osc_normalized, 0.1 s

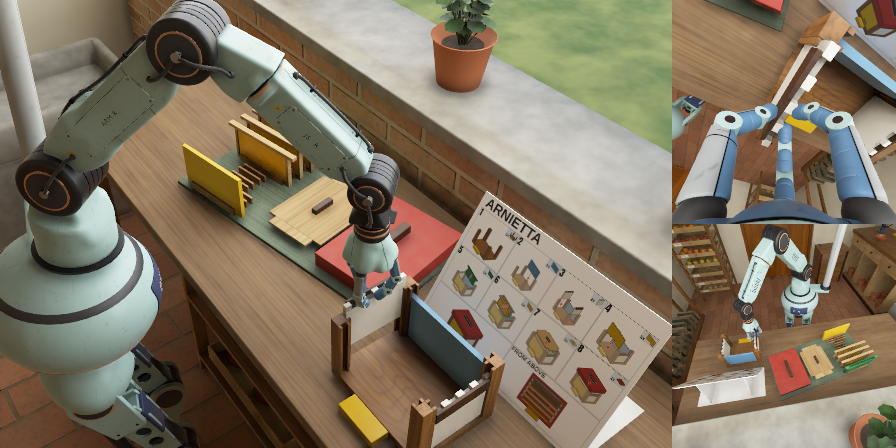R 447 -284 186, 0 0 -100, 25 -97 0, 18, tips 0 -17 147, 15 10 146, -15 10 147. Base. Camera 81 -1082 1131, 27 70 -66, 93 -36 0

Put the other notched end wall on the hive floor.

[0.000, 0.003, -0.080, 0.000, 0.000, 0.000, 0.95, 0.000, 0.000, 0.000, 0.000, 0.000, 0.000, 0.000, 0.000, 0.000, 0.000, 0.000, 0.000]
